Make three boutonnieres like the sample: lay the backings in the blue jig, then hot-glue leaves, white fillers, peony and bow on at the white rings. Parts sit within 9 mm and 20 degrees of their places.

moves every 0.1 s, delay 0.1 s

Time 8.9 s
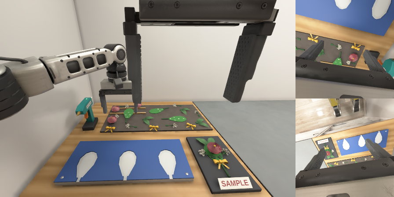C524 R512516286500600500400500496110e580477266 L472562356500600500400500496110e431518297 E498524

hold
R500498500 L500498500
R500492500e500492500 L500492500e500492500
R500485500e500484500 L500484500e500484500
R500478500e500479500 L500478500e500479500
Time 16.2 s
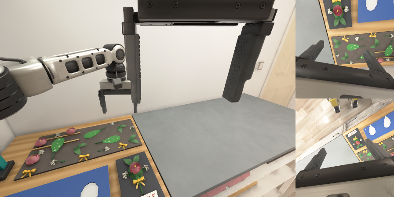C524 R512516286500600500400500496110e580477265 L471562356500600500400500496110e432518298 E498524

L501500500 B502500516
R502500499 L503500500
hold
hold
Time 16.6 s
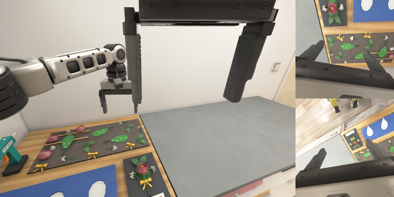C524 R512516286500600500400500496110e579477267 L472562356500600500400500496110e431518297 E498524

hold
L499500500
hold
hold
hold
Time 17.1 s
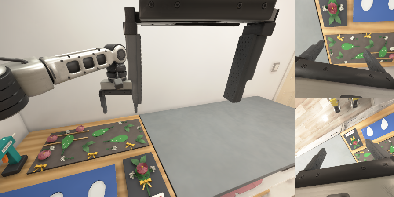C524 R512516286500600500400500496110e580477266 L472562356500600500400500496110e431518297 E498524

E506494
E532494
E567496
E601499
E621500
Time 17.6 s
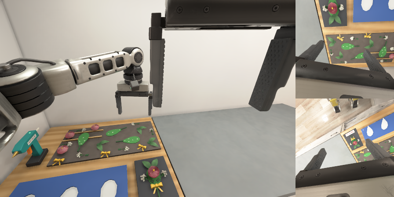C523 R521517283500600500401500512110e585477253 L493562359500600500401500512110e443519307 E507523

E599524
E560547
E526550
hold
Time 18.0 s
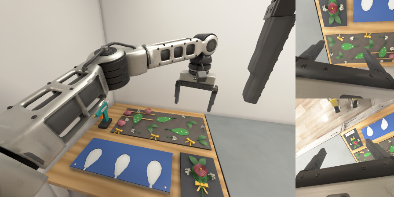C529 R541514271500600500413500548110e589475220 L543560352500600500413500549110e478516324 E530529

hold
hold
hold
hold
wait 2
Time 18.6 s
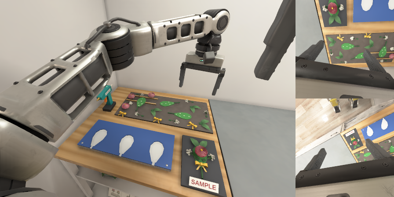C534 R542512271500600500413500550110e588473219 L545558352500600500413500550110e480515324 E531534

R512500505500506500500 L502496497499501494500
R527500511500514500500 L504491494498502487500
R548500518500525500500 L507483489497504476500
R564500523500535500460e514508493 L509475483496505468463
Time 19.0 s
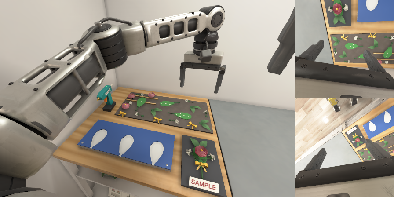C534 R549512275500600500421500561110e590474218 L547555350513599498415512552110e475515326 E531534

R571500521500540500460e512507492 L509467479495506463500
R571500516500542500460e510507494 L509462477494507461500
R568500509500542499460e510507494 L507459476494507460500
R565500504500542499462e508505494 L504457476494506460500
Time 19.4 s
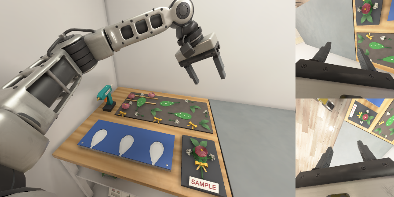C534 R582512283499600499476500597039e597478216 L551539340567573487444561557073e448523331 E531534

R560499497500542499500e507504492 L500456476494506460500
R557499491501542499500e507505490 L496456476495507460500
R553499485501542499500e512509488 L492456475495507460500
R550500479500542500500e513510486 L488457475494507460500
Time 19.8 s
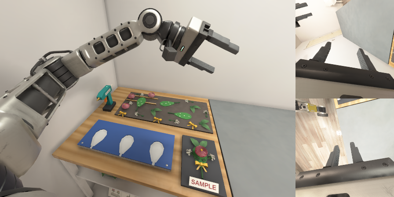C534 R604512281500600500529500596030e599479213 L550522331593530477487582555073e436534330 E531534

R545501472500542500500e515513482 L483459476494507460500
R540503469500540499500e514513478 L478462477495507460500
R530516472500532499500e517518476 L473466477495507460500
R520531478500522500500e519523476 L470472477497506462500e536581471
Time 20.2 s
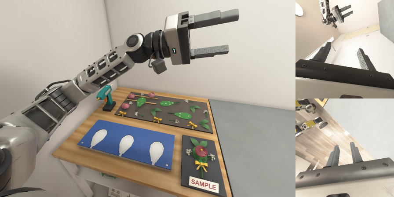C534 R623515268500600500581500559030e608487203 L540504319588467467546575547073e434562324 E531534

R510543488499512500500e518525480 L473491475511503470500e540571467
R503548496e517527487 L480510471527498480500e528546473
R499548500 L485522467536494485500e514527480
R499547501 L488528467538493486500e506519484
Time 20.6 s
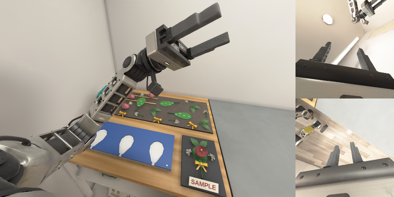C534 R626532265500600499587500550030e613495197 L532504309575451456565544562073e444581314 E531534

R500545500 L491532467538494486500e503516484
R500544500e511525494 L493536468538494487500e500515485
R500542500 L495540470538494487500e497514484
R500541500e508523496 L497543472537494487500e495514483
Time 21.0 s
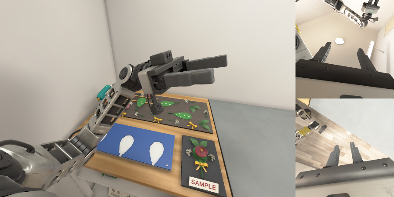C534 R626553265500600499587500550030e619507194 L528520293572469438560484578073e444590306 E531534

R500537500e507521497 L499546474537493486500e492514481
R500536500 L501549475538493486500
R500533500 L503552477538493487500e485510480
R500531500e504515498 L505554480538494487500e481508480
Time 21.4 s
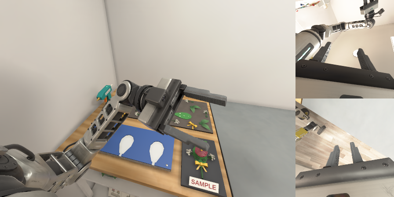C534 R626569265500600499587500550030e621514193 L528541283575490434545434560073e440596297 E531534

R500529500 L507556482538494487500e481509476
R500527500 L509557483537493487500e482510471
R500522500 L510557485536493487500
R500518500 L510554487535494488500
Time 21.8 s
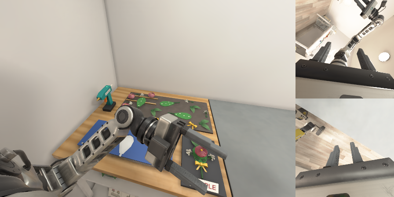C534 R626579265500600499587500550030e622518193 L531562276580508441527407525073e434599288 E531534

R500513500 L509542491527495491500
R500508500 L506528494518497494500
R500504500 L503514498509498497500
hold
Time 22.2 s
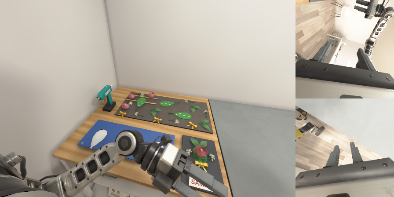C534 R626584265500600500587500550030e623520194 L535578273585517450515401492073e428602277 E531534

L500500500
hold
L500500502500500501500
L502503511502496503500
L504508524505490506500
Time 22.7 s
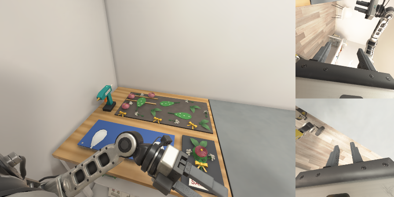C534 R626584265500600500586500550030e623520194 L535578273586518452516402491073e428602277 E531534

L504513544510481510500e500498508
L503518562514473514500e502498510
L498519573515469517500e504497512
L491518579516468518500e508497513
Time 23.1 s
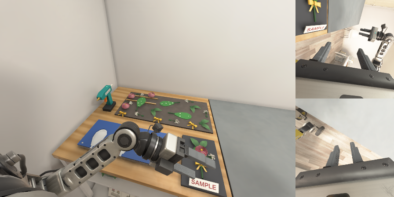C534 R626584265500600500587500550030e623520194 L536585298590542490540410484073e429600282 E531534

L483516581516467518500e509498513
L476514581516467518500e511499513
L470511580516467518500e512498513
L464508578516467518500e512497514
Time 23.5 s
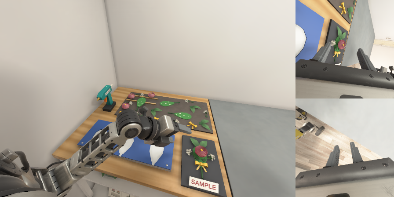C534 R626584265500600500587500550030e623520194 L526591332569559541568427491073e433599287 E531534

L458504575517467518500e511496515
L453501571517467519500e511495516
L449497567516467519500e511494517
L446494563516467518500e511493517
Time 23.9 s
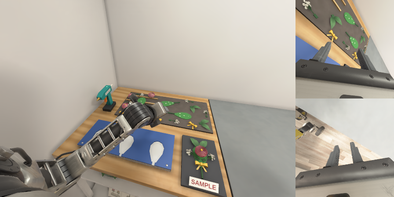C534 R626584265500600500586500550030e623520194 L510592359531559575583445509073e436598292 E531534

L444493558515467518500e511492517
L442494552512466517500
L441499542504464514500
L441505533497462511500
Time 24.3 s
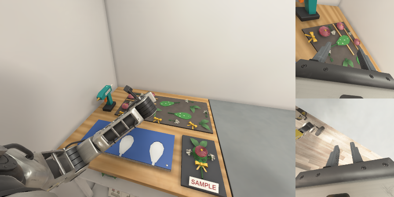C534 R626584265500600500586500550030e623520194 L485589382477545586582461542073e440594300 E531534

L442508526494461509500
L445508522494461508500
L452507517494464507500
L459505513494467506500
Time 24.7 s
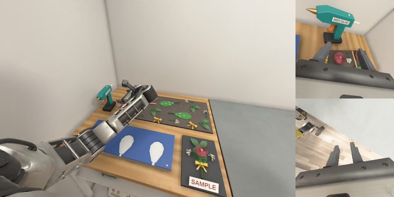C534 R626584265500600500586500550030e623520194 L459592394426544551545476586073e454585312 E531534

L468504508495473505500
L478503505496481503500
L488502502497489502500
hold
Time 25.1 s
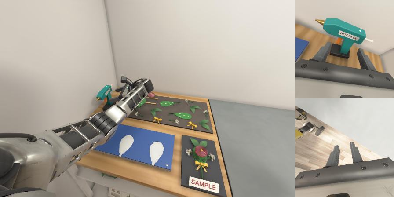C534 R626584265500600500586500550030e623520194 L449593397413542525519482597073e461576319 E531534

L500501500500499500500
hold
hold
L499501501
L493504503
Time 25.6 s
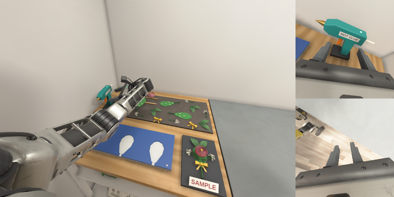C534 R626584265500600500587500550030e623520194 L449593397412542523517482597073e463573320 E531534

L486508507
L479513509500501500500
L476514510
L474514509
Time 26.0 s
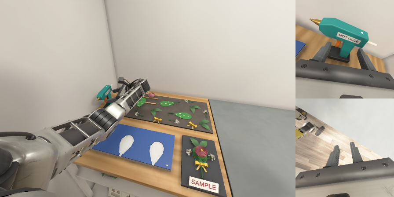C534 R626584265500600500586500550030e623520194 L442597400412542524518482597073e460573321 E531534

L475512508
L480510506
L486507504
L493503502
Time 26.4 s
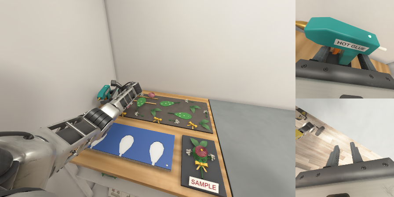C534 R626584265500600500586500550030e623520194 L432602402412542524518483597073e457573321 E531534

hold
hold
hold
L500500500500500500497
hold
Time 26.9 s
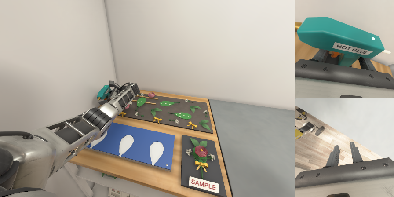C534 R626584265500600500587500550030e623520194 L431602403412542524518482597073e456573321 E531534

hold
L500500500500500500497
hold
L500500500500500500497
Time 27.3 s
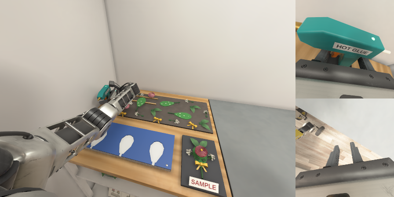C534 R626584265500600500587500550030e623520194 L431602403412542524518482597067e456573321 E531534

hold
L500500500500500500497
hold
L500500500500500500497
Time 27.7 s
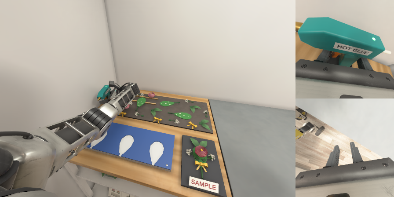C534 R626584265500600500586500550030e623520194 L431602403412542524518482597061e456573321 E531534

hold
hold
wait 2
L500500500500500500497
L500500500500500500496
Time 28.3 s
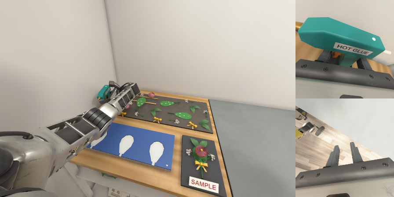C534 R626584265500600500586500550030e623520194 L431602403412542524518483597059e456573321 E531534

hold
L500500500500500500497
hold
hold
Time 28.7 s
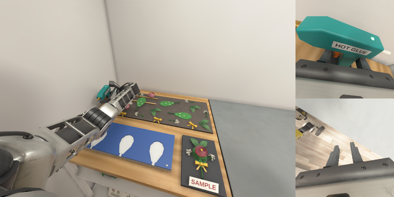C534 R626584265500600500586500550030e623520194 L431602403412542524518483597054e456572321 E531534

L500488500
L500475500
L500460501
L501455500500501500500
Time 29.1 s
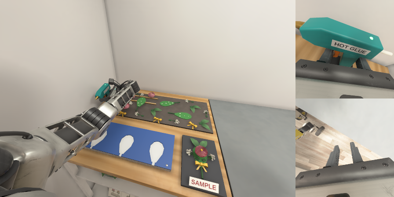C534 R626584265500600500586500550030e623520194 L431597403412542524518483597054e455572321 E531534

L507463499500505498497
L514477497500511496496
L524486495501520494508
L532488493502526493508
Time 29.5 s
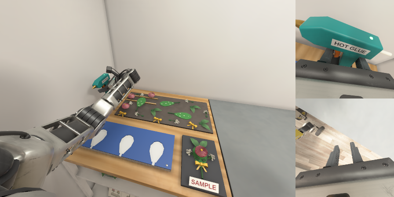C534 R626584265500600500587500550030e623520194 L435582402418545534529482594052e448575319 E531534

L541488489502531491508
L550486485501535490500
L556486480501537489500
L559487475502538488500
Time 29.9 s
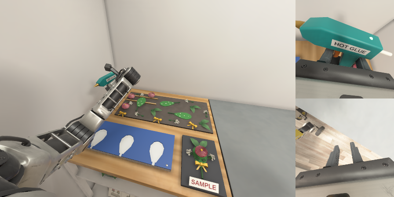C534 R626584265500600500587500550030e623520194 L454577397449553567566474571053e440584311 E531534

L561489469502539487500
L562489464502539488500e490516480
L562489458502539488500e492515480
L562490453501539487500e492513481
